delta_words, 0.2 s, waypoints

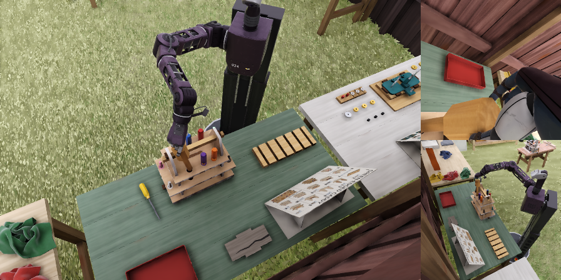R -102 881 469, -12 99 -2, -18 -5 -98, 33, tips 12 8 104, 12 68 105, 5 38 52, -8 36 47, -18 35 42. Base. Camera 1300, 1 87 50, 100 -1 0

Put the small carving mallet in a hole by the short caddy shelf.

R left 5 down 2 away 1 close 15t500516498i502485498m500500500r500500500l500500500 B500500500
